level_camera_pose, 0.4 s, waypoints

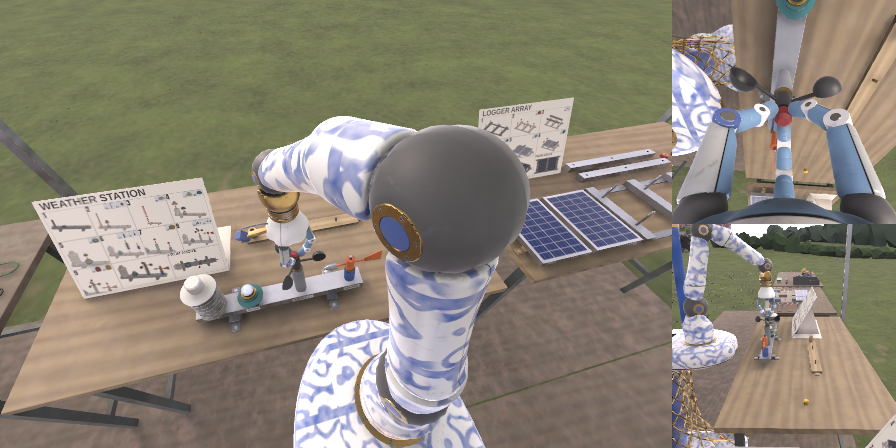R -103 538 352, 0 100 0, 14 0 99, 17, tips 0 -16 146, 13 7 146, -15 9 146. Base. Head -14 50. Camera 757, 0 77 64, 100 0 0
R474634338500600500514500599017t500500500i500500500m500500500 B500500500 E500500

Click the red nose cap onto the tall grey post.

R477628340500600500514500599034t500493500i509506500m493504501 E501500
